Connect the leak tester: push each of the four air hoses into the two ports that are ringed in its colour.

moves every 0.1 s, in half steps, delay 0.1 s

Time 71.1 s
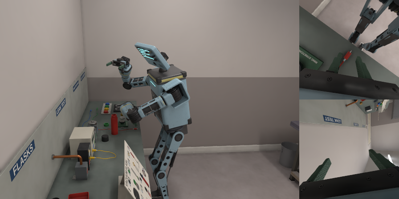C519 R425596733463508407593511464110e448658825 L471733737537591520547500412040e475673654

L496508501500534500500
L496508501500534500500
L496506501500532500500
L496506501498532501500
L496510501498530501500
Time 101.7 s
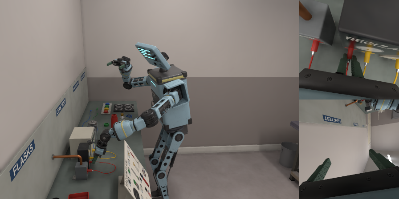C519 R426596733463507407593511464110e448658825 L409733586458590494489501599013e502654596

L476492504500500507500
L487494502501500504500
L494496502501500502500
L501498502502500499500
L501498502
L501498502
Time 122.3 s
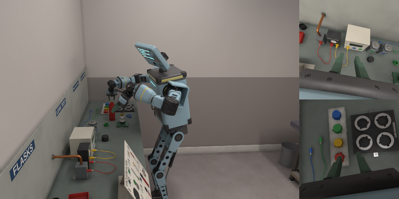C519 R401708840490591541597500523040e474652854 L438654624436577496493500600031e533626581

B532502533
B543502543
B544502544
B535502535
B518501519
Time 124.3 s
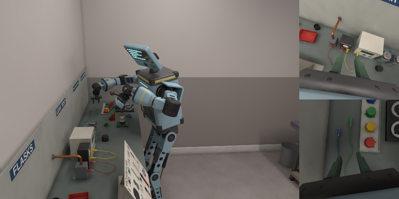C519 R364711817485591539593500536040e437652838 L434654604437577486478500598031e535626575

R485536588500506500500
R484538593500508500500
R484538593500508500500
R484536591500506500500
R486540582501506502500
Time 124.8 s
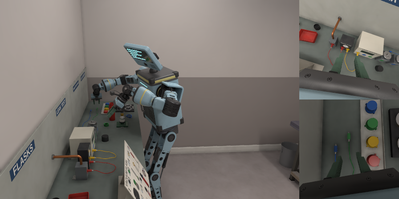C519 R360720841488591540596500529040e439652839 L434654604437577486478500598031e535626575

R488542571501506502500
R491538554500504500500
R493532539500502500500
R495524521
R497516509
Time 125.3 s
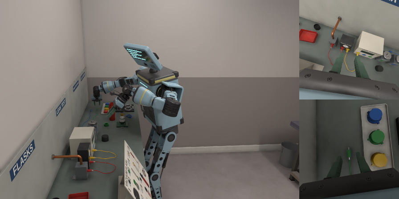C519 R357731859490591541597500525040e436658835 L434654604437577486478500598031e535626575

R499508503
hold
hold
R498518497500502500500
R497534495
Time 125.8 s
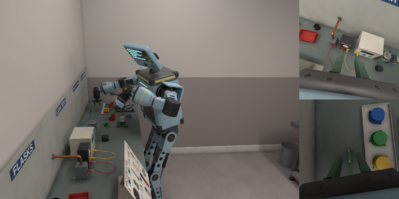C519 R357733860489591541597500525040e436659834 L434654604437577486478500598031e535626575

R497542495500502500500
R498538497
R498534497
R500528500
R502516499
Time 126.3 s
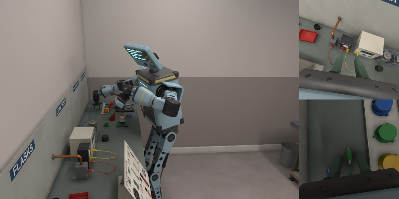C519 R356743859490591541597500524040e433665828 L434654604437577486478500598031e535626575

hold
hold
hold
R501506502
R500502500501500497460
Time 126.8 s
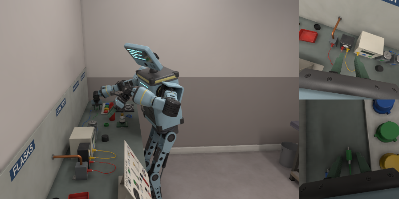C519 R356744859489591541597501523040e433665828 L434654604437577486478500598031e535626575

hold
hold
hold
hold
hold
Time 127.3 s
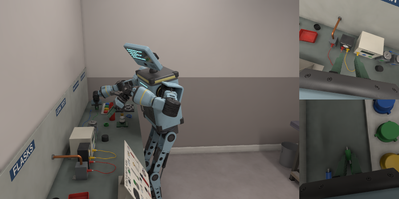C519 R355744859490591541597500523013e432665828 L434654604437577486478500598031e535626575

hold
R501500502
R502496499
R501486497501498502500e503484515
R499476491503496501500
R500470486506496501500
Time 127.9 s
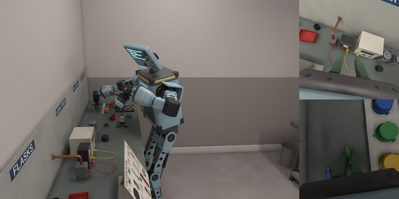C519 R356742859490590542597500524013e433664829 L434654604437577486478500598031e535626575

R500468478507494503500
R500462471508490502500
R499456467511488502500
R497450461512486504500
R497446453513484505500
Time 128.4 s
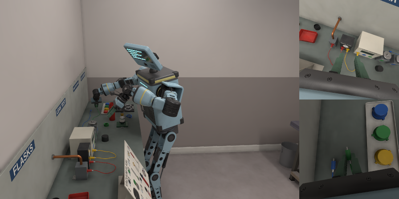C519 R356732852485587547595500531013e436658835 L434654604437577486478500598031e535626575

R497440446514482507500
R498436441516482506500
R498428433518478509500
R497424427520476511500
R496424423521476513500
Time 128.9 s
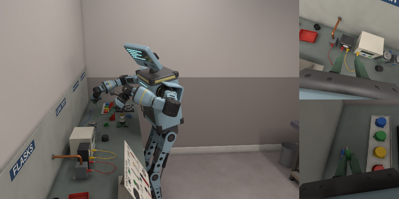C519 R355715837470577556588500548013e439652839 L434654604437577486478500598031e535626575

R497426420521474513500
R496426416520474515500
R496424416518474516500
R496424416518474516500e484496487
R496424416517474518500
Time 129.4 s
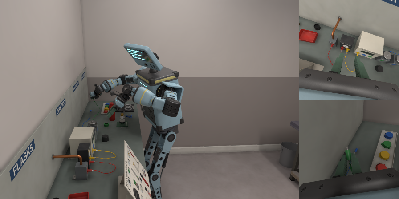C519 R355694815446561559574500568013e437651838 L434654604437577486478500598031e535626575

R496424416516474520500
R498426415516472520500
R498422415516474520500
R496422413513474520500
R498424412512474521500
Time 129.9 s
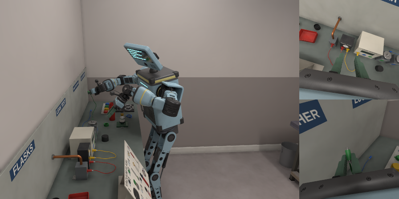C519 R354673792423540550555500584013e431652833 L434654604437577486478500598031e535626575

R498424412511474524500
R498422412510472525500e474494472
R500422415507472522500
R501420420506472520500
R500418422505472518500
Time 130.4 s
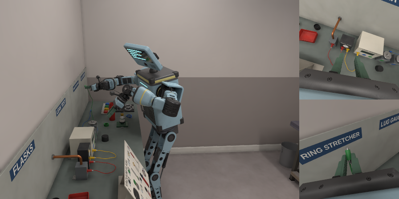C519 R354652768407518532532500595013e424652825 L434654604437577486478500598031e535626575

R502420428502472513500
R504420435502472511500e485476486
R504418439500470507500e487470492
R506416445499468503500e489468495
R507418449500468500500e492468496
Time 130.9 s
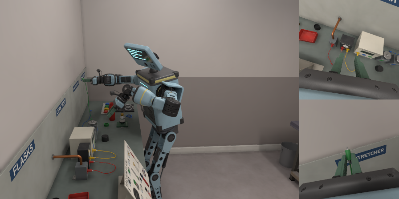C519 R355630749400506506506500600013e419647820 L434654604437577486478500598031e535626575

R509416453499470498500e492466496
R513420455499468496500e494464495
R516428455500468490500e493464493
R520428458503468486500
R526432456504466485500
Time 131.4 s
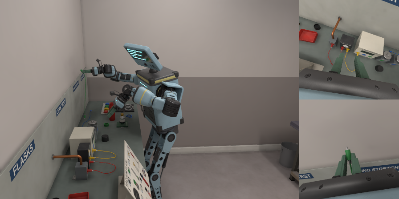C519 R358608736403509477477500597013e417637818 L434654604437577486478500598031e535627575

R531440453506466484500
R536444449506466484500
R541448446507466486500
R544454441510466486500
R544462441510468486500
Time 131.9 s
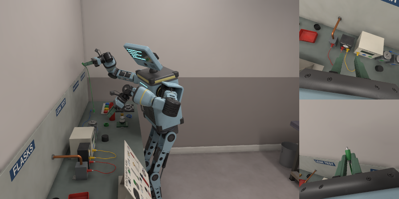C519 R367591723418524449447501585013e414627811 L434654604437577486478500598031e535626575

R544468441508470487500e489462459
R544474444508474490500
R543480446509476492500
R540484449507478493500
R535486455505480494500
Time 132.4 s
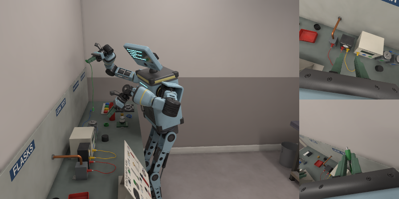C519 R379583707437537432427501568013e410617799 L434654604437577486478500598031e535627575

R530490463507484496500
R525492469507486496500
R521492474505490497500
R515494480503492498500
R511496488502494499500
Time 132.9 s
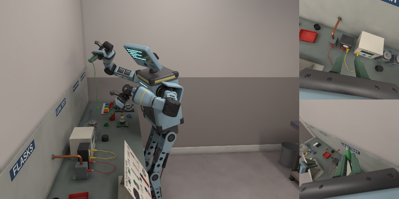C519 R387580697450544426417501556013e409613790 L434654604437577486478500598031e535627575

R505498494
R502500496500498500500
hold
R500500500
hold
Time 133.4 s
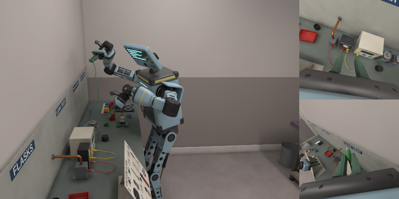C519 R389580695452545425416501554013e409612788 L434654604437577486478500598031e535627575

hold
R502500499
R504502495502500499500
R508504490
R510506483502502499500
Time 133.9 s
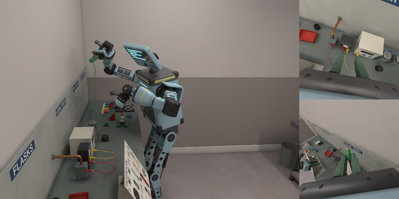C519 R389580695452546425416501554013e409612787 L434654604437577486478500598031e535627575

R516508477503502498500
R520508469503502498500
R526512463503502498500
R530516458505502497500
R534516450507502496500e505480461
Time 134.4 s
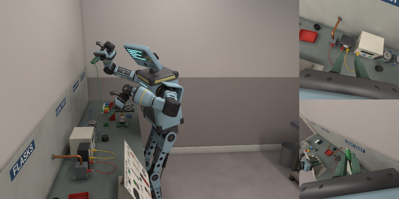C519 R394582688452548427417501555013e409610781 L434654604437577486478500598031e535627575

R538518443507502496500
R544520436507502496500
R548524431508502494500
R553526425508504494500
R557526420508504494500
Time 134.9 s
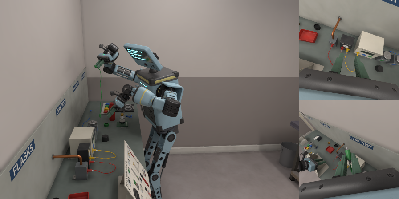C519 R405588672453556431418501557013e411605767 L434654604437577486478500598031e535627575

R558528417510504493500
R556530419510504493500e534480421
R552538424508502494500
R549542430507502496500
R545550438507502496500
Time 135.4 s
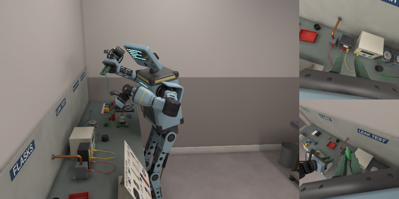C519 R420596650454564438420500560013e419600745 L434654604437577486478500598031e535626575

R541552443507502496500
R536558454507504496500
R532564461505504497500
R528570474505504497500e508522473
R526574485504504495500e502524482
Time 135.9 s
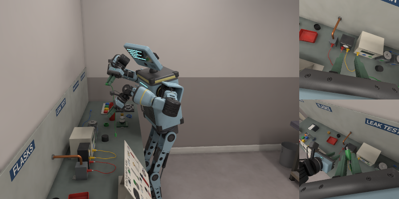C519 R430611635455570444422500562013e425604730 L434654604437577486478500598031e535626575

R521576498504506495500
R517580508505506497500
R515588519505508497500
R512592528503510498500
R509592538502510496500
